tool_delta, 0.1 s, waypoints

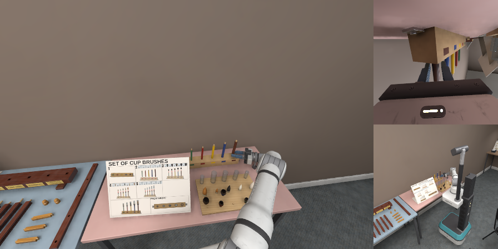R 333 740 724, -92 14 37, -37 0 -93, 27. Base. Camera 819, 0 56 83, 100 0 0

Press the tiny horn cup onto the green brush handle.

R496500489499500499511 B499500500
